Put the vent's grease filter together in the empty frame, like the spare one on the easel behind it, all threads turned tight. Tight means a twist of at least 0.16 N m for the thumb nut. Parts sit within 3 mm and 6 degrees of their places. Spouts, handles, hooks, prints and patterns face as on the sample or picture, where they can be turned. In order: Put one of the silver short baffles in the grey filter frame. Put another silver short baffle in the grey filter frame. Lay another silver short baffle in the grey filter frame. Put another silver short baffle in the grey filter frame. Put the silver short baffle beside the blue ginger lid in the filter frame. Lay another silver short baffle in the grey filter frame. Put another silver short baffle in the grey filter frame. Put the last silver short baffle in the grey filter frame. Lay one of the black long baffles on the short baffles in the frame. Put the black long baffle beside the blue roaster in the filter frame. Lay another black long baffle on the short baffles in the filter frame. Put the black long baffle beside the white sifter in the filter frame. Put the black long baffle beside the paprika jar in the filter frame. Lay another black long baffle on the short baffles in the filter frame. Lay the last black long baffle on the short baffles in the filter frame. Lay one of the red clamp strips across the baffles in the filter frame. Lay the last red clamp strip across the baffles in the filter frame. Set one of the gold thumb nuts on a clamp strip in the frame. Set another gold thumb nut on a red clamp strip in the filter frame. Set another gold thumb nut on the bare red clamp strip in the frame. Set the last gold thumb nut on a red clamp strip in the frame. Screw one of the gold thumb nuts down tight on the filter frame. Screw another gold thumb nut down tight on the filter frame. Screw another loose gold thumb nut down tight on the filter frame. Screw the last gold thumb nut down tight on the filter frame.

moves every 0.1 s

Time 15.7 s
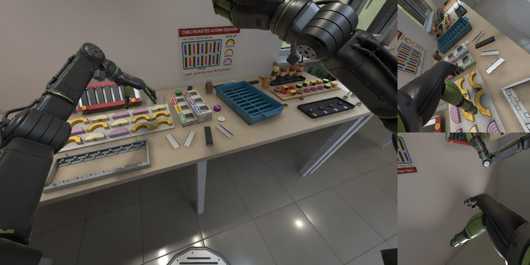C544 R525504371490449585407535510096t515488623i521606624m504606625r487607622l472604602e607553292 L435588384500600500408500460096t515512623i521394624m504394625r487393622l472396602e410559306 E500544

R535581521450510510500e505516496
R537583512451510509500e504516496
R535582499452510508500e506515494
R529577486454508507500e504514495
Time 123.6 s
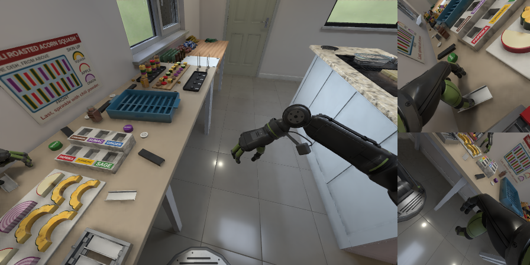C544 R543615331500600504400500498042t514518624i524575625m506575625r490540566l478539559e616578279 L323625322500600500459500409069t515495625i524411626m506411625r490460566l479461559e369572258 E500544

L501481499500501501500
L501478499
L501482499
L501489499501500500500
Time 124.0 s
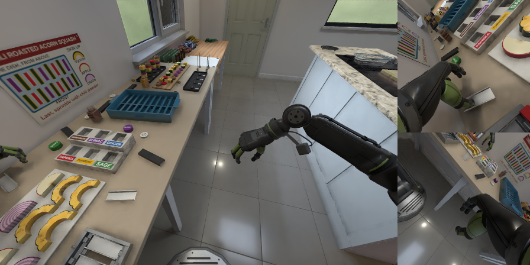C544 R543615331500600504400500498042t514518624i524575625m506575625r490540566l478539559e616578279 L323617323499600500458500409070t515496625i524411625m506411625r490460566l479461559e368569256 E500544

hold
L502499499
hold
L501499499
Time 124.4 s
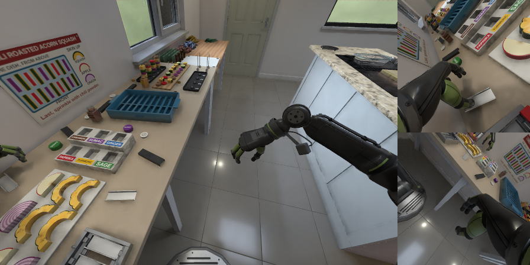C544 R543615331500600504400500498042t514518624i524575625m506575625r490540566l478539559e616578279 L323617323499600501458500409070t515496625i524411625m506411625r490460566l479461559e368569255 E500544

hold
hold
hold
hold
L504505501500501500500
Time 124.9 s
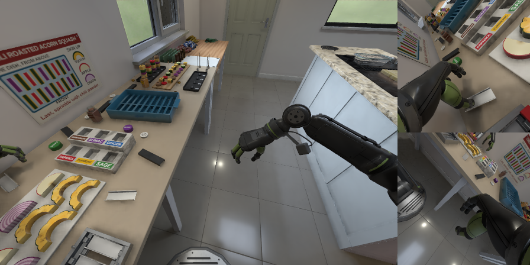C544 R543615331500600504400500498042t514518624i524575625m506575625r490540566l478539559e616578279 L323617323499600501458500409070t515496625i524411625m506411625r490460566l479461559e368569256 E500544

L506511503500502499500
L505513503
L503512501t500496500i500505500m500505500
L502511499
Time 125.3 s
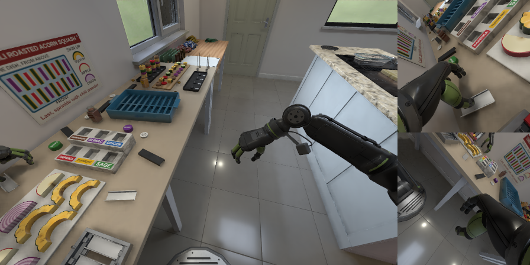C544 R543615331500600504400500498042t514518624i524575625m506575625r490540566l478539559e616578279 L325623324501600500456501410065t515494625i524414625m506413625r490460566l479461559e369571258 E500544

L501508498t500496500i500505500m500505500
L501504498t500496500i500505500m500505500
L501501499t500496500i500505500m500505500
Lt500496500i500505500m500505500
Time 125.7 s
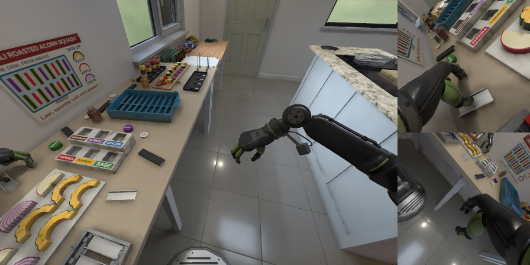C544 R543615331500600504400500498042t514518624i524575625m506575625r490540566l478539559e616578279 L325625324500600501456501410054t515489625i524420625m506420626r490460566l479461559e370572259 E500544

L502499499t500496500i500505500m500505500
Lt500496500i500505500m500505500
Lt500496500i500505500m500505500
Lt500496500i500506500m500505500
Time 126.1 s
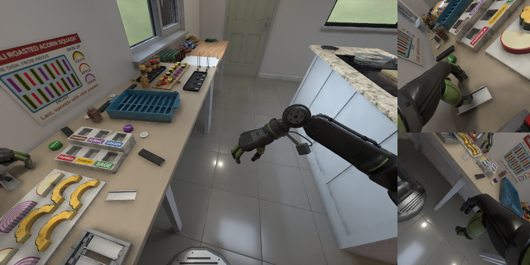C544 R543615331500600504400500498042t514518624i524575625m506575625r490540566l478539559e616578279 L325626324500600501456501410043t515484625i524426626m506426626r490460566l479461559e370572259 E500544

Lt500496500i500506500m500505500
Lt500495500i500506500m500505500
Lt500495500i500506500m500505500
Lt500495500i500506500m500506500
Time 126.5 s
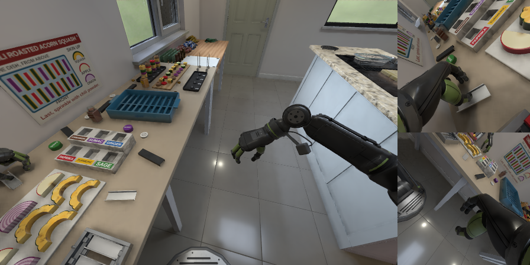C544 R543615331500600504400500498042t514518624i524575625m506575625r490540566l478539559e616578279 L325626324500600501456501410030t515479625i524434626m506433626r490460566l479461559e370572259 E500544

L501498499t500495500i500506500m500506500
Lt500495500i500506500m500506500
Lt500494500i500506500m500506500
Lt500494500i500506500m500506500
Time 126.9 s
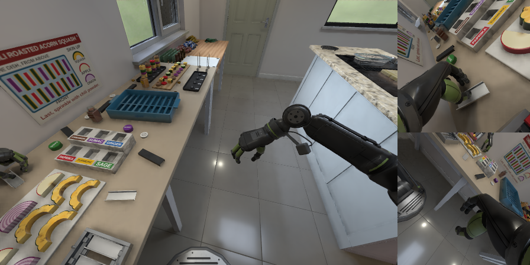C544 R543615331500600504400500498042t514518624i524575625m506575625r490540566l478539559e616578279 L325625324500600501456501410016t516472625i524442626m506440626r490460566l479461559e370572259 E500544

Lt500494500i499506500m500506500
Lt499494500i499506500m500506500
Lt499499500i500501500m500498500
L501497499t500513499i500482500m500480499
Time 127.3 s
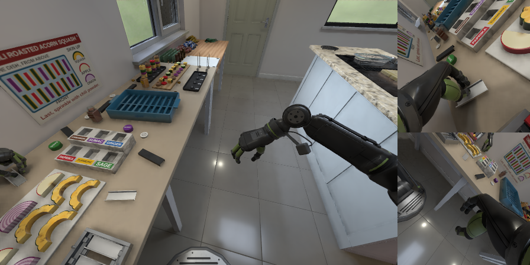C544 R543615331500600504400500498042t514518624i524575625m506575625r490540566l478539559e616578279 L325625324500600501456501410008t515468625i524446626m506443626r490460566l479461559e370572259 E500544

Lt500526500i500471500m500473500
L502497499t500525500i500469500m500473500
Li500480499m500483500
L501497498i500491499
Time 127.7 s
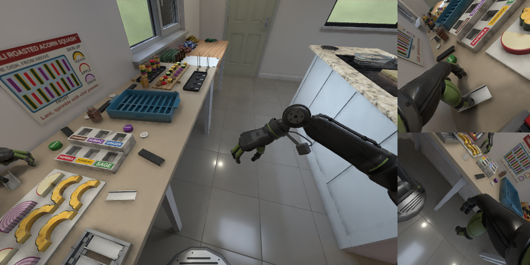C544 R543615331500600504400500498042t514518624i524575625m506575625r490540566l478539559e616578279 L325625324500600501456501410067t515494625i524412626m506412626r490460566l479461559e370572259 E500544

L501496498
L501489499
L501481499
L501479499499500501500
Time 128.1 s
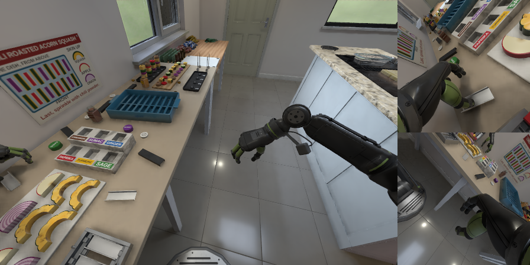C544 R543615331500600504400500498042t514518624i524575625m506575625r490540566l478539559e616578279 L324620324500600500456500410070t515496625i524411625m506411626r490460566l479461559e369571258 E500544

L501482499
L502490499
hold
L501499499
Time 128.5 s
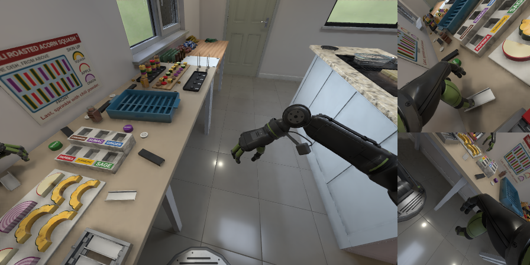C544 R543615331500600504400500498042t514518624i524575625m506575625r490540566l478539559e616578279 L325617324500600499456499410070t515496625i524411625m506411626r490460566l479461559e369569258 E500544

hold
hold
L499499493500501500500t500497500i500503500m500504500
L496499488501502500500t500489500i500512500m500512500
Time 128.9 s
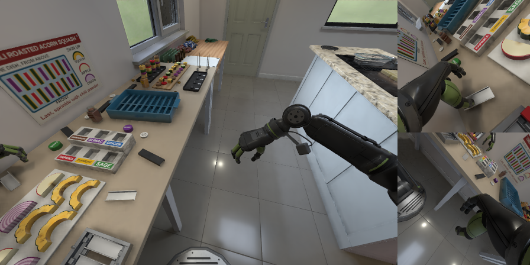C544 R543615331500600504400500498042t514518624i524575625m506575625r490540566l478539559e616578279 L324617322500600500455500410066t515494625i524413626m506413626r490460566l479461559e369569258 E500544

L496498487501502500500t500489500m500512500
L498498490500502500500t500490500i500511500m500512500
L499498494t500491500i500512500m500513500
L501499498t500491500i500512500m500513500
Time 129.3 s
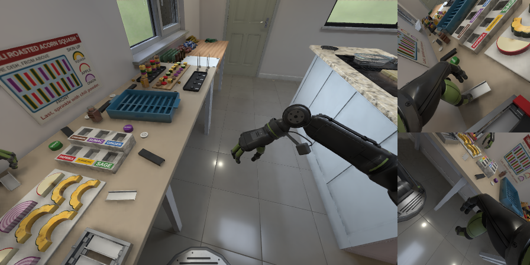C544 R543615332500600504400500498042t514518624i524575625m506575625r490540566l478539559e616578279 L322617319500600500454500411035t515480625i524429626m506431626r490460566l479461559e369568257 E500544

Lt500490500i500506500m500506500
L502499499i500503500
Lt500496499i500504499m500504499r500500499
L501499498t500496500i500503500m500502500r500499500
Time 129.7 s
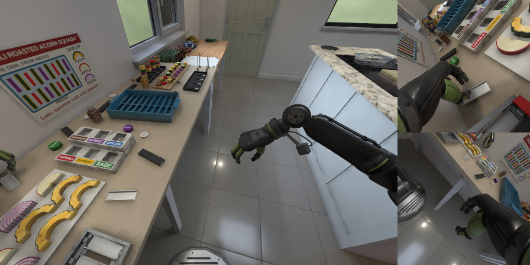C544 R543615331500600504400500498042t514518624i524575625m506575625r490540566l478539559e616578279 L322617319500600500453500411020t515472624i524436625m506437625r490460566l479461559e369569257 E500544

Lt500495499i499502499m500503499r500500499
L501499499t500498500i500501500m500499500r500500501
hold
L502499499
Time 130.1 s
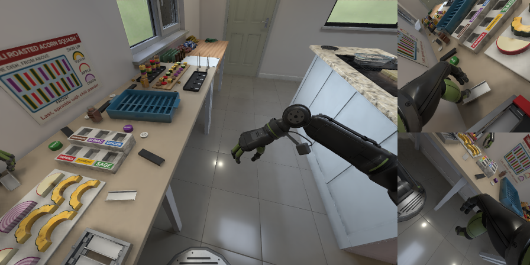C544 R543615331500600504400500498042t514518624i524575625m506575625r490540566l478539559e616578279 L322617319500600500453500411017t515469624i524437625m506437625r490460566l479461559e369569257 E500544

hold
Li500499500
L501499499
L501504499
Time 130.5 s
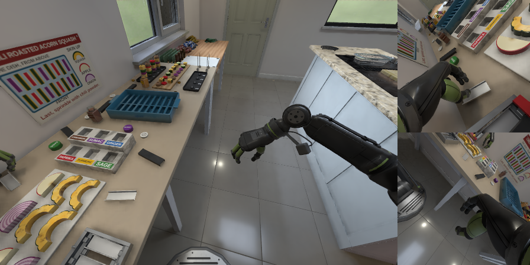C544 R543615332500600504400500498042t514518624i524575625m506575625r490540566l478539559e616578279 L322618319500600500454500411018t515469624i524436625m506436625r490460567l479461559e369569257 E500544

L502510498
L502512498
L501511498t500495500i500504500m500505500
L501510498
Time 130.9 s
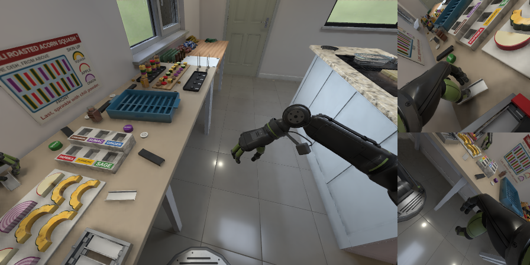C544 R543615331500600504400500498042t514518624i524575625m506575625r490540566l478539559e616578279 L322624319500600500454500411013t515467624i524438625m506439625r490460567l479461559e369571258 E500544

L502508499t500495500i500505500m500505500
Lt500496500i500505500m500505500
L501500499t500496500i500505500m500505500
Lt500496500i500505500m500505500
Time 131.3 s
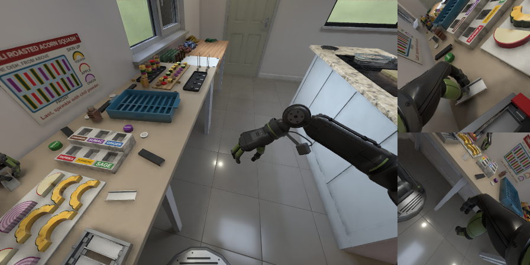C544 R543615331500600504400500498042t514518624i524575625m506575625r490540566l478539559e616578279 L322626319500600500454500411002t515462624i524444625m506445625r490460567l479461559e370572259 E500544

L501499499t500496500i500505500m500505500
Lt500498500m500501500
Lt500494498i499502499m500502498r500500499
Lt501489496i498503498m499504497r500500497l500500497
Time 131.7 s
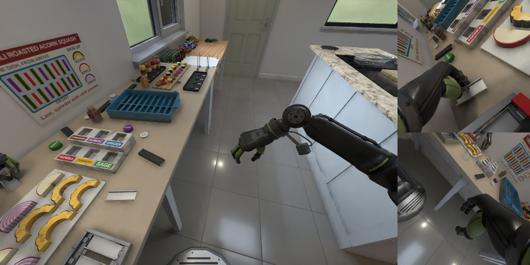C544 R543615331500600504400500498042t514518624i524575625m506575625r490540566l478539559e616578279 L322626319500600500453500411000t515460625i524447626m507447625r490460566l479461559e370572259 E500544

Lt501485494i498505497m499506496
L502496499t501487495r500500497
L504484499i499508497m500507497r500500497l501499498e495493489
L507471501501502500500r500500497l501499498e494488485
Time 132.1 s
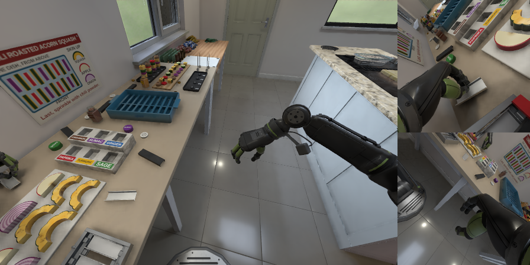C544 R543615331500600504400500498042t514518624i524575625m506575625r490540566l478539559e616578279 L323622319500600500453500412000t515459624i524447625m506447625r490460562l479460556e369571257 E500544

L522461505501507500500r500500497l500499498
L539458510500512500500
L551463513500516500500t502486495i498506498r500500497l500500498
L559470516500518499500
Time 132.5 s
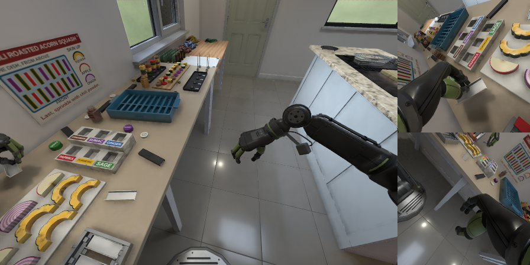C544 R543615332500600504400500498042t514518624i524575625m506575625r490540566l478539559e616578279 L341606324499600500437500423000t515459624i524447625m507447625r490460559l479459553e366565248 E500544

L563477517500520499500r500499498l500499498
L565483518500521499500
L566488518500521499500
L565491517500521499500t501487495r499499499l500500499
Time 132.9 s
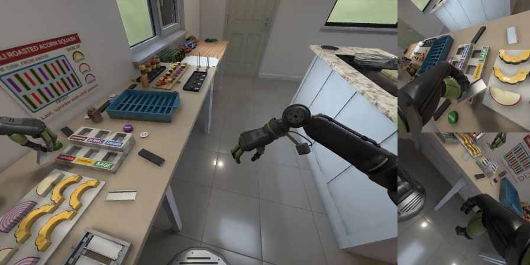C544 R542615332500600504400500498042t514518624i524575625m506575625r490540566l478539559e616578279 L369599332499600500416499446000t515459624i524447625m507447625r490459557l478458552e367567252 E500544

L566493517501521499500e509512527
L566496518501521499500e512511531
L565498517500521499500r500499499
L566499517500521499500
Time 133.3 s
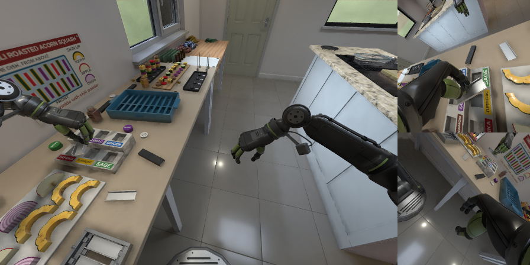C544 R542615331500600504400500498042t514518624i524575625m506575625r490540566l478539559e616578279 L397598340500600500403500476000t515459624i524447625m507447625r490458556l478459551e372572265 E500544

L566499517500520499500
L566500517500521499500
L566501517500521499500
L565501517500520500500e537502541
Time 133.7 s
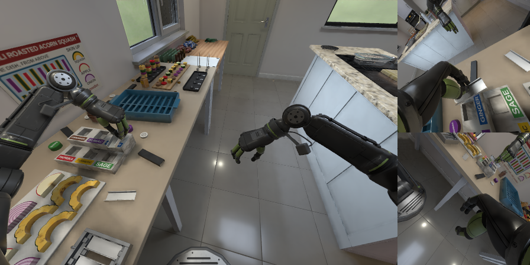C544 R542615331500600504400500498042t514518624i524575625m506575625r490540566l478539559e616578278 L426599348501600500400501508000t515459624i524447625m507447625r490458556l478459551e385577284 E500544

L564502516501520500500
L562503515501520500500
L554504514500518499500
L545505511500515499500
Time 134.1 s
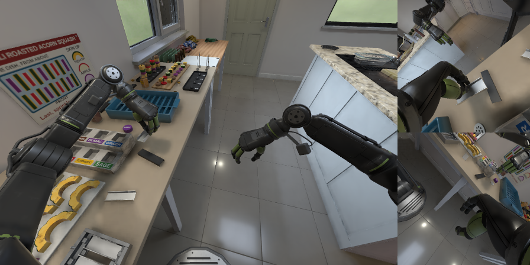C544 R542615331500600504400500498042t514518624i524575625m506575625r490540566l478539559e616578278 L451601355501600499407501536000t515459624i524447625m507447625r490458556l478459551e404576300 E500544

L531506507501510500500
L519506503501506500500
L507503501
hold
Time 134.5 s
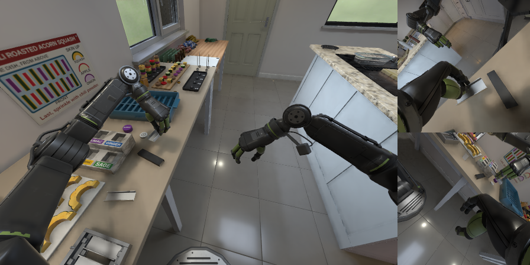C544 R542615331500600504400500498042t514518624i524575625m506575625r490540566l478539559e616578278 L458603357500600500410500543000t515459624i524447625m507447625r490458556l478459551e412576305 E500544

L499499499500500500500
hold
hold
B500499503
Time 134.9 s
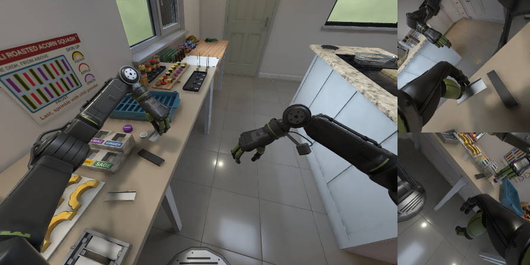C544 R542615331500600504400500498042t514518624i524575625m506575625r490540566l478539559e616578278 L458603357500600500410500543000t515459624i524447625m507447625r490458556l478459551e413576305 E500544

B500497508
B500495515
B501492521
B501490527
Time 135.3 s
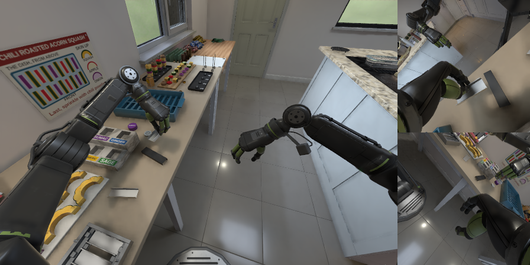C544 R542614331500600504400500498042t514518624i524575625m506575625r490540566l478539559e616578277 L459603357500600500410500543000t515459624i524447625m507447625r490458556l478459551e413576306 E500544

B501488533
B502485539
B502483545
B502482549
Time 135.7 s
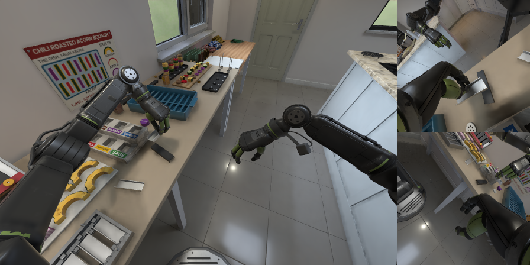C544 R542615331500600504400500498042t514518624i524575625m506575625r490540566l478539559e616578276 L458603357500600500410500543000t515459624i524447625m507447625r490458556l478459551e413576306 E500544

B502480554
B503478559
B503477563
B503476568
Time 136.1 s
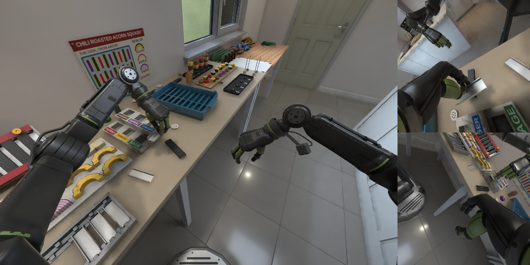C544 R542615331500600504400500498042t514518624i524575625m506575625r490540566l478539559e616578275 L458603357500600500410500543000t515459624i524447625m507447625r490458556l478459551e413576307 E500544

B504474571
B504473574
B504472576
B504471579
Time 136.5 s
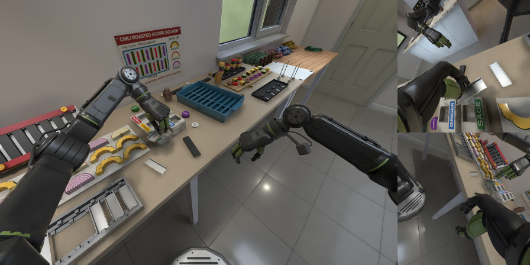C544 R542615331500600504400500498042t514518624i524575625m506575625r490540566l478539559e616578275 L458603357500600500410500543000t515459624i524447625m507447625r490458556l478459551e413576307 E500544

B504470582
B504470583
B505470582
B505469583
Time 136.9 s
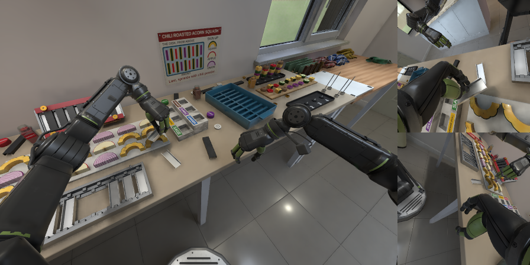C544 R542615331500600504400500498042t514518624i524575625m506575625r490540566l478539559e616578275 L458603357500600500410500543000t515459624i524447625m507447625r490458556l478459551e413576308 E500544

B505469584
B504470583
B504470582
B504471580
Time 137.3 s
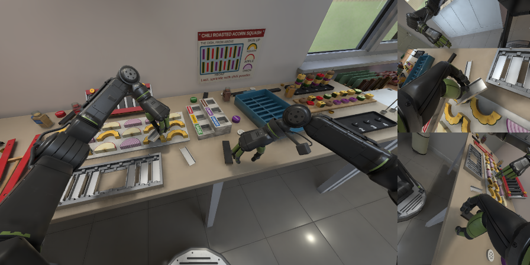C544 R542615331500600504400500498042t514518624i524575625m506575625r490540566l478539559e616578275 L458603357500600500410500543000t515459624i524447625m507447625r490458556l478459551e413576307 E500544

B504471578
B504472576
B504473574
B504474570
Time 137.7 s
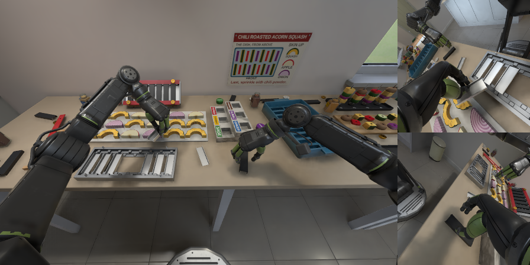C544 R542615331500600504400500498042t514518624i524575625m506575625r490540566l478539559e615578275 L458603357500600500410500543000t515459624i524447625m507447625r490458556l478459551e413576307 E500544

B503476566
B503477563
B503479558
B503480553
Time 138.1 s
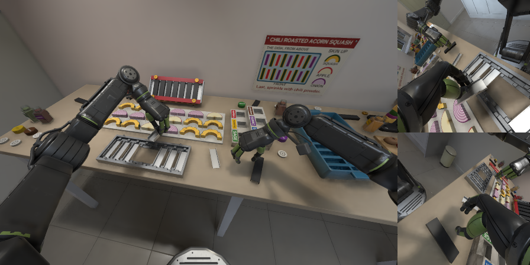C544 R542615331500600504400500498042t514518624i524575625m506575625r490540566l478539559e616578276 L458603357500600500410500543000t515459624i524447625m507447625r490458556l478459551e413576307 E500544

B502482549
B501484544
B501487537
B501489531
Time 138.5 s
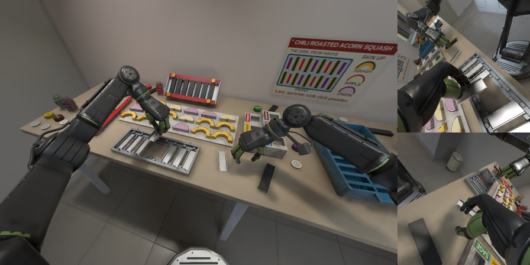C544 R542615331500600504400500498042t514518624i524575625m506575625r490540566l478539559e615578277 L458603357500600500410500543000t515459624i524447625m507447625r490458556l478459551e412576306 E500544

B501490526
B501492520
B501495513
B500498506
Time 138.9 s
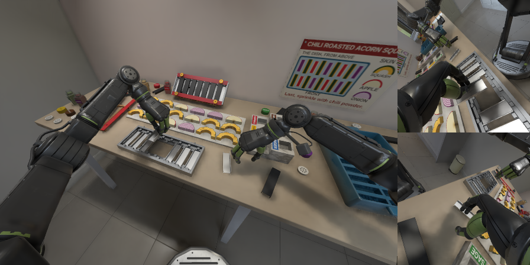C544 R542615331500600504400500498042t514518624i524575625m506575625r490540566l478539559e615578278 L458603357500600500410500543000t515459624i524447625m507447625r490458556l478459551e412576305 E500544

hold
hold
hold
hold
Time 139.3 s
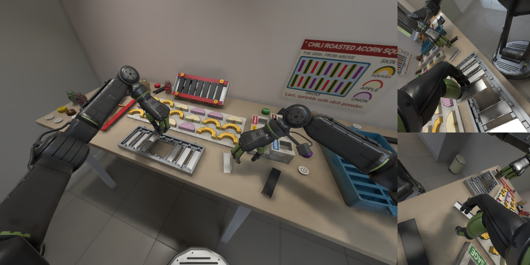C544 R542615331500600504400500498042t514518624i524575625m506575625r490540566l478539559e616578278 L458603357500600500410500543000t515459624i524447625m507447625r490458556l478459551e413576305 E500544

hold
hold
hold
R499490499 L495509497500499500500
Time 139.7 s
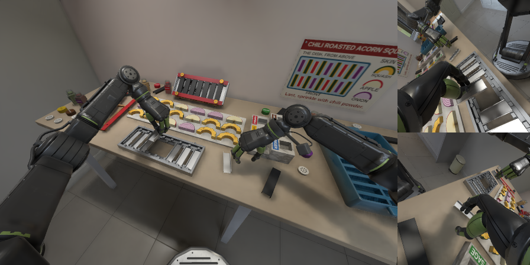C544 R542614331500600504400500498042t514518624i524575625m506575625r490540566l478539559e616578278 L458604357500600500410500543000t515459624i524447625m507447625r490458556l478459551e412576305 E500544

R499481499 L491521496500498500500
R499481499 L489528495500497500500
R499485499 L489528496501497500500
R500491499 L491522496501498500500
